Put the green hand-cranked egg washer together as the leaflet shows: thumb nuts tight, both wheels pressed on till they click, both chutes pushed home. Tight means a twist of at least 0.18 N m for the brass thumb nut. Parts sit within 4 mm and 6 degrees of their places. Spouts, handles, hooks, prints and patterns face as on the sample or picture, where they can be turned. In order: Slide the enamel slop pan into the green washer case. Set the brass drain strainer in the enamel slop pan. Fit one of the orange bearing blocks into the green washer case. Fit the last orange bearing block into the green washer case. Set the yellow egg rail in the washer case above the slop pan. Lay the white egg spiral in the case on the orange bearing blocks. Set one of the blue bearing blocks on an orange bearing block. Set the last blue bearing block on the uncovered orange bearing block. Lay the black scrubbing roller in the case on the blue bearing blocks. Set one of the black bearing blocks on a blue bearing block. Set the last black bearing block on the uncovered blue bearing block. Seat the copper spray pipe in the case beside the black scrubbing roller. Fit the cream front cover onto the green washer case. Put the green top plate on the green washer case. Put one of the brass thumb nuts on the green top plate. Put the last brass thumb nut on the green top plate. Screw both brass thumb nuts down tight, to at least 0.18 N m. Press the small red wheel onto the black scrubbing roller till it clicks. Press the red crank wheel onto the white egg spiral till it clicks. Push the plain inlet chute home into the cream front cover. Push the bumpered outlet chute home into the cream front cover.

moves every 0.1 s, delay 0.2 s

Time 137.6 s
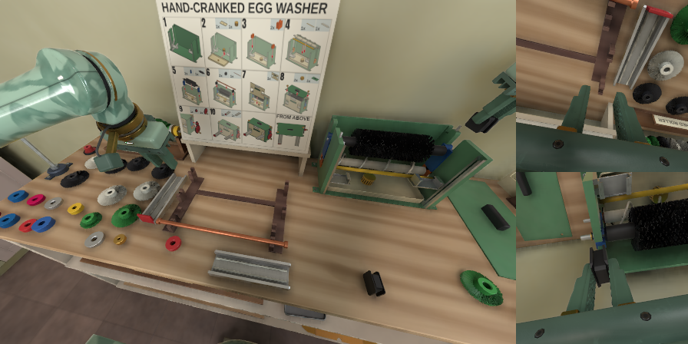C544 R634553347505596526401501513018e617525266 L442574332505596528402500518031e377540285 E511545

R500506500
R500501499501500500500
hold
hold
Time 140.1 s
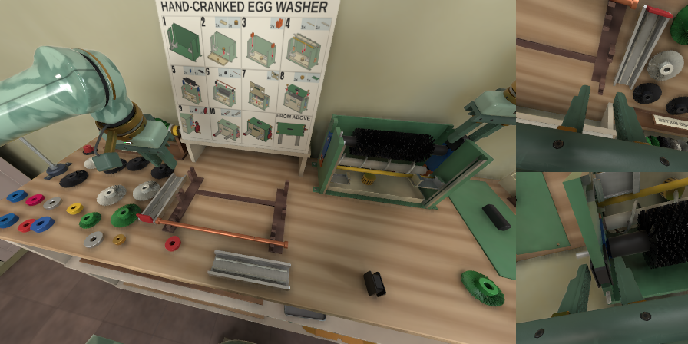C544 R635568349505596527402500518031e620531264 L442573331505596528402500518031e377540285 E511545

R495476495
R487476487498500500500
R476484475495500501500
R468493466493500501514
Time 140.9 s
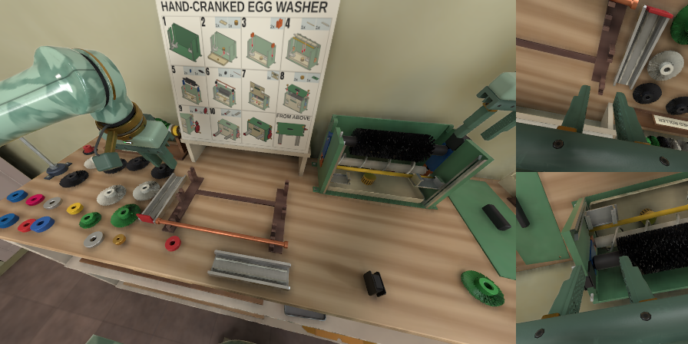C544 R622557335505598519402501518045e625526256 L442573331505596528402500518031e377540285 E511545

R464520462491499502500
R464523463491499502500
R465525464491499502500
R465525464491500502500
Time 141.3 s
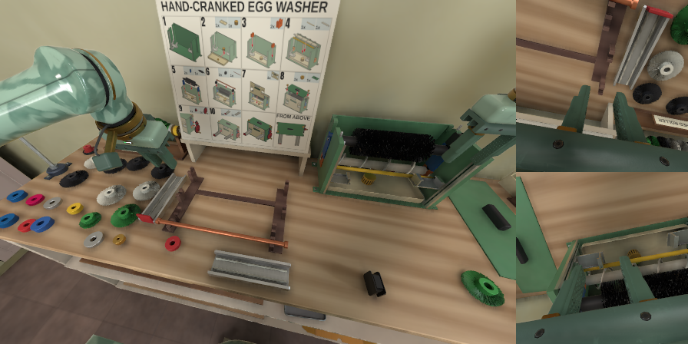C544 R606563319503600507401502516045e629526249 L442573331505596528402500518031e377540285 E511545

R465525463491499502500
R465525463491499502500
R466525464491499502500
R465525464492500502500
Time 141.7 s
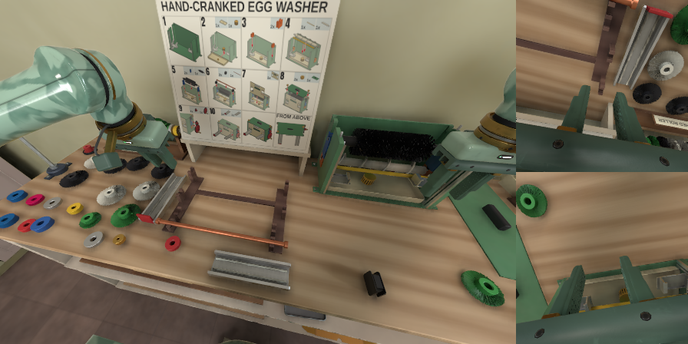C544 R592574304501600496401502515045e630527246 L442573331505596528402500518031e377540285 E511545

R465525464492500502500
R467524465492499502500
R469522468492499502500
R473519472493499502500
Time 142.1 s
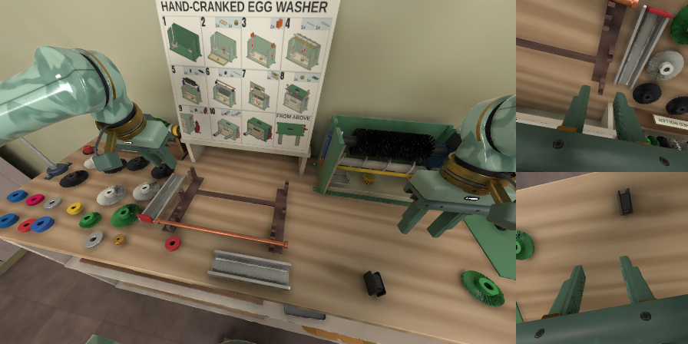C544 R577584289499599484401501514045e630530247 L442573331505596528402500518031e377540285 E511545

R478516477494500502500
R483512482496500501500
R488507487497500501500
R493504492
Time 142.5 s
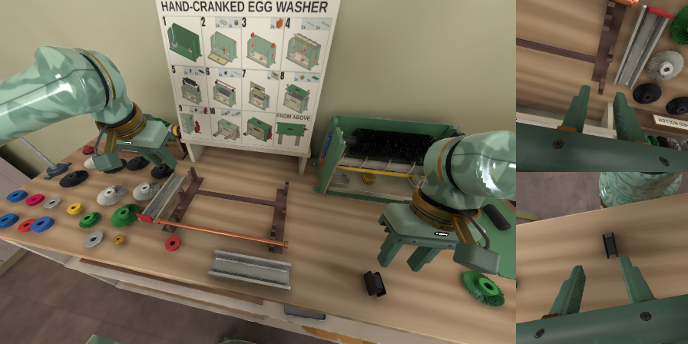C544 R566592278498597475401501513045e628533252 L442573331505596528402500518031e377540285 E511545

hold
hold
hold
R500507500
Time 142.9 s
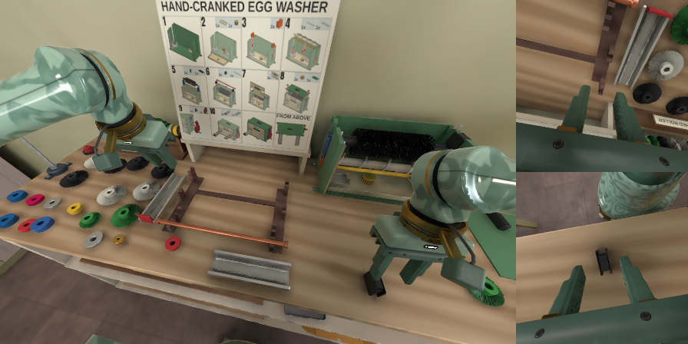C544 R563595274497596472401500513045e627534254 L442573331505596528402500518031e377540285 E511545

R500514500
R500519500500499500500
R500521500
R500520500
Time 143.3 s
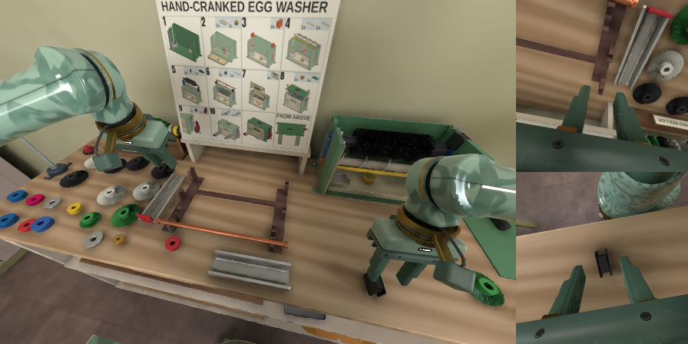C544 R563599274497596472401500513045e627536254 L442573331505596528402500518031e377540285 E511545

R500517499
R500512499
R500509499
hold
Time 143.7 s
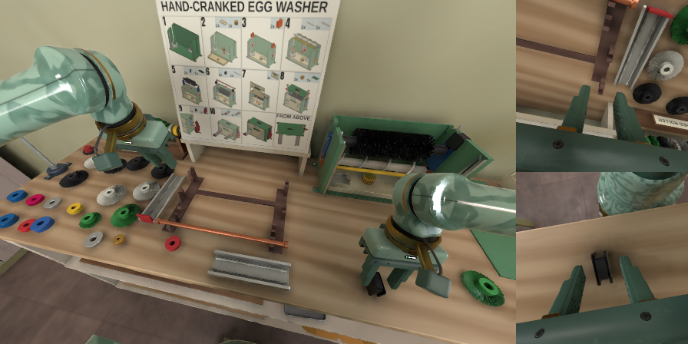C544 R563607274497596472401500512045e627541255 L442573331505596528402500518031e377540285 E511545

R500501500
hold
hold
R500500499500500500460
R500500499500500500460
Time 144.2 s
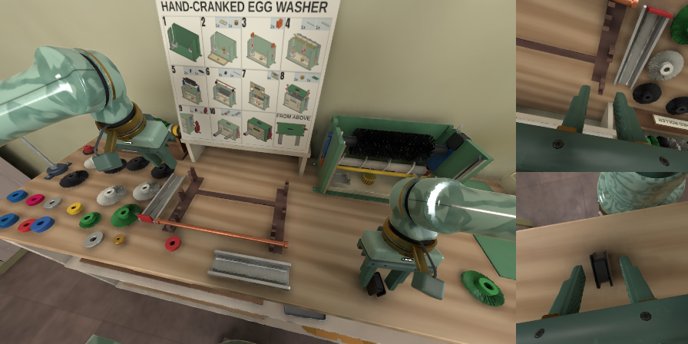C544 R563609274497596472401500512045e627542255 L442573331505596528402500518031e377540285 E511545

R500500500500500500460
R500499500
R500498500
R500492499
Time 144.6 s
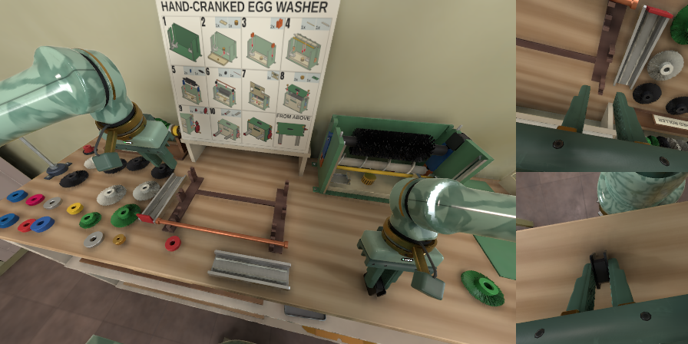C544 R563609274497596472401500512018e627542255 L442573331505596528402500518031e377540285 E511545

R500486500
R500480503501496501500
R500477507502491501500
R500479511502487502500
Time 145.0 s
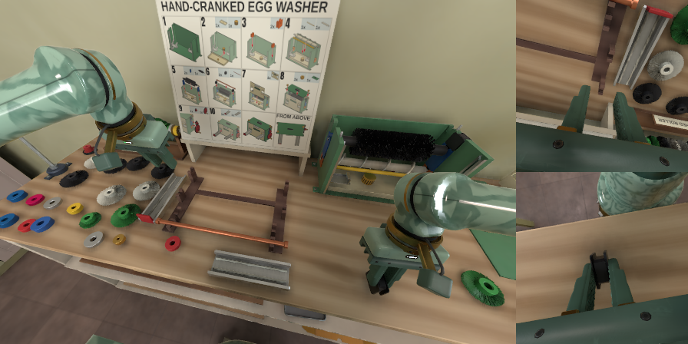C544 R563605274497596472401500511018e627540255 L442573331505596528402500518031e377540285 E511545

R500484515503484502500
R500486517503483503500
R500486517503482503500
R500486517504482503500
